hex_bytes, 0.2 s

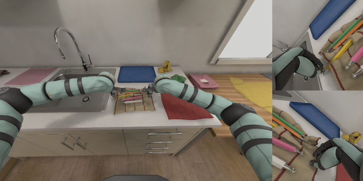R 87 439 430, -16 99 1, 0 -1 100, 10, tips 13 28 105, 18 51 105, 3 50 105. L -148 417 405, -5 100 -1, 19 0 -98, 0, tips 14 -35 104, 18 -46 105, 3 -47 105. Base. Head 0 35. Camera 1362, 0 68 73, 100 0 0

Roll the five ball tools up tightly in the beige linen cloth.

8047FF800800800800D678008008008008008008008008007B48027FE800800800FFF800800800800800800800800800800800800800800
